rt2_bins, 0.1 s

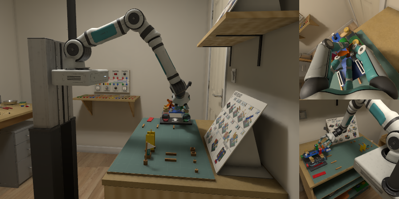R 640 208 1014, 12 86 -50, 4 -51 -86, 41, tips 0 -29 147, 16 -5 150, 17 23 146, -17 23 146, -15 -4 149. Base. Camera 601 -1149 1245, -12 98 -15, 99 12 1

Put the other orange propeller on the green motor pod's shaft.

0 128 130 128 128 128 128 188 128 128 128 128 128 128 128 128 128 128 128 128 128 128 128 128 128 128
